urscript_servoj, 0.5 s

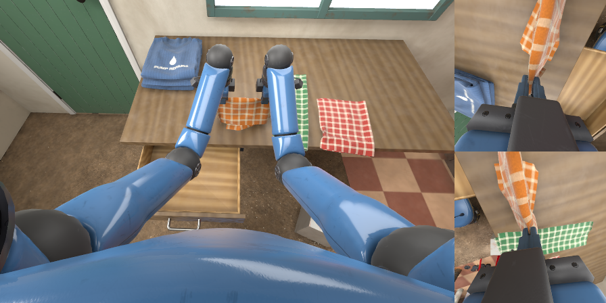R joints -10 36 87 -2 -110 -82, 650 -122 951, 22 0 -98, 98 2 22, 4. L joints -18 38 83 -5 -108 -73, 647 46 951, 22 1 -97, -97 -2 -22, 11. Torso joints 638. Base. Camera 95 3 1545, 47 2 -88, 4 -100 0
servoj([-0.1766, 0.6254, 1.5162, -0.0369, -1.9248, -1.4293]) # right
rq_move(245) # right
servoj([-0.3197, 0.6642, 1.4408, -0.0809, -1.8924, -1.2664]) # left
rq_move(224) # left
set_torso([0.638])
set_base([0.000, 0.000, 0.0000])

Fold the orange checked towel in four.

servoj([-0.1780, 0.6215, 1.5527, -0.0411, -1.9319, -1.4286]) # right
rq_move(251) # right
servoj([-0.3232, 0.6651, 1.4724, -0.0890, -1.9078, -1.2684]) # left
rq_move(238) # left
set_base([0.000, 0.000, -0.0001])
